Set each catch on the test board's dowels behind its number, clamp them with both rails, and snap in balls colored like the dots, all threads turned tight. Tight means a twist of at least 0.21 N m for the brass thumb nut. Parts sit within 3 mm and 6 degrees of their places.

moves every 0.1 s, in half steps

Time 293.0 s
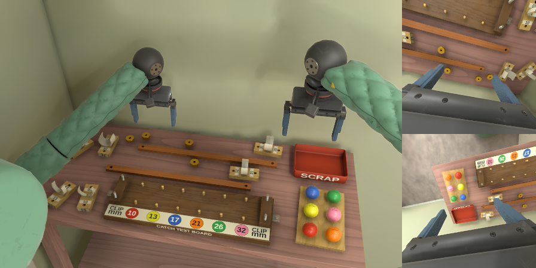C543 R567679439500600500402500518110e623639326 L463715496500600500402500518110e373707419

R496496497 L496496497
B500499500
B501495501
B502490503
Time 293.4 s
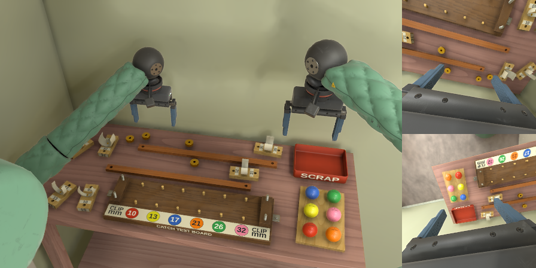C543 R567678439500600500402500517110e624639327 L463715496500600500402500517110e374707419

B502486505
B503481505
B504476506
B505472508
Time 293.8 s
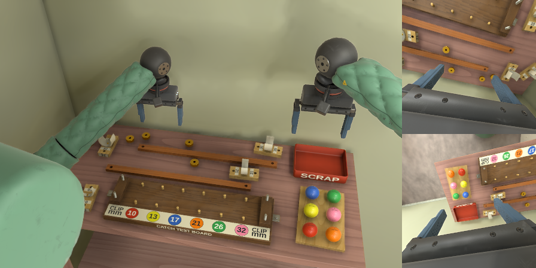C543 R574679441500600500401500516110e632639329 L469715496500600500401500516110e380707418

B505468509
B506464510
B506461511
B507457512
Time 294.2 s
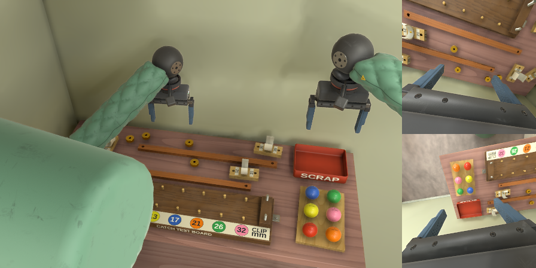C543 R585679446500600500401500512110e645639335 L477715497500600500401500512110e391707416

B507456513
B508452513
B509449514
B509449514
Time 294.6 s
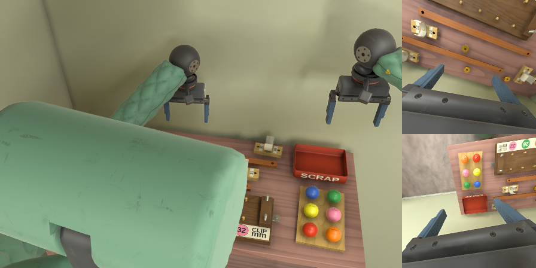C543 R597679451500600500400500509110e663639344 L488715499500600500400500509110e406707415

L497498499 B509448515
B509448515
B509446515
B508448514
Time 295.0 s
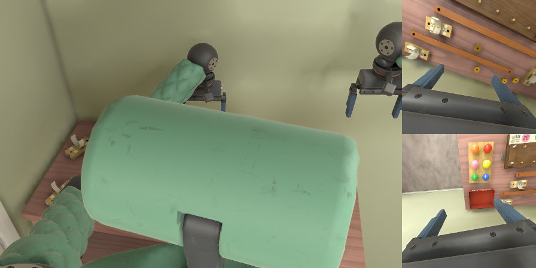C543 R614679459500600500400500504110e683639354 L502715501500600500400500504110e422707413

B508448514
B509449514
B509452514
B508454513
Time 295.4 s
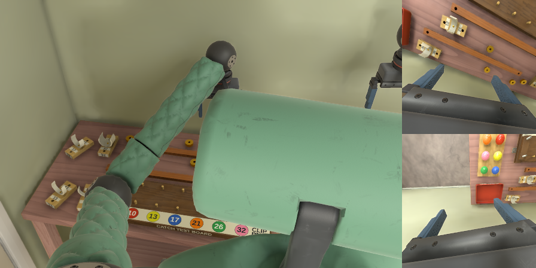C543 R628679466500600500400500500110e701639365 L515715504500600500400500500110e439707413

B507456512
B507459512
B506463511
B505466509
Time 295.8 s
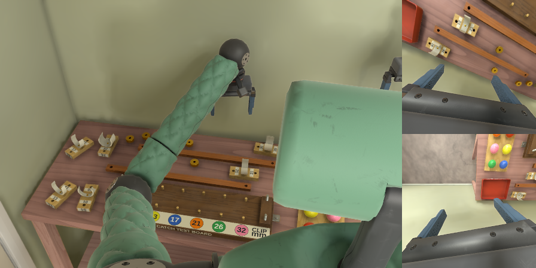C543 R637679472500600500400500497110e716639374 L523715506500600500400500497110e452707412

R496496497 B505469508
B505474507
B504479506
B502483505
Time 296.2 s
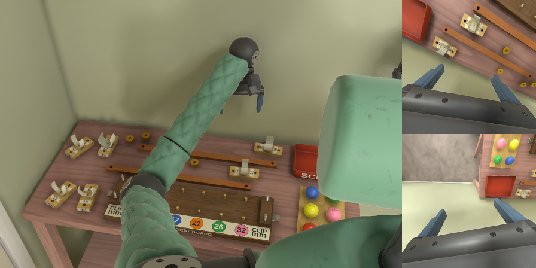C543 R645679477500600500400500495110e725639380 L530715508500600500400500495110e460707413

B502487504
B501492503
hold
hold
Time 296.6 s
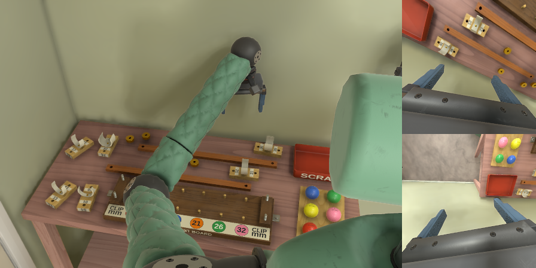C543 R647679478500600500400500494110e728639382 L532715509500600500400500494110e463707413

hold
hold
hold
hold
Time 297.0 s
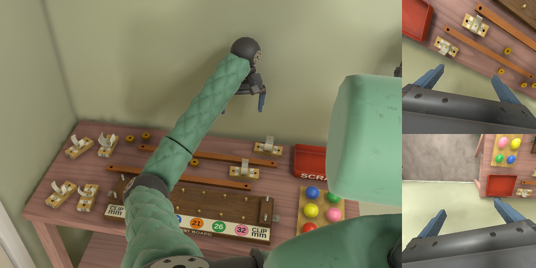C543 R647679478500600500400500494110e728639382 L532715509500600500400500494110e463707413

hold
hold
hold
R490502498500504500500 L489496496e497488508
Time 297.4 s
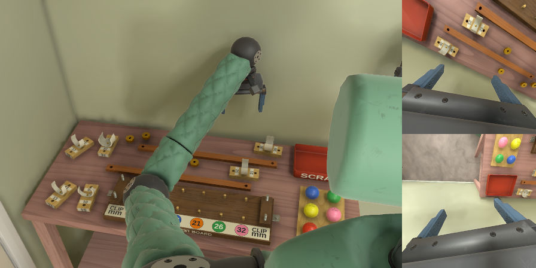C543 R647679478500600500400500494110e728639382 L532715509500600500400500494110e463707413

R479514504500512500500 L477496498500504500500e479478508
R453538512500530500500 L447498502500508500500e440456510
R423558520500548500500 L418498505500512500500e402434506
R399574526500562500500 L387498507500516500500e377412500
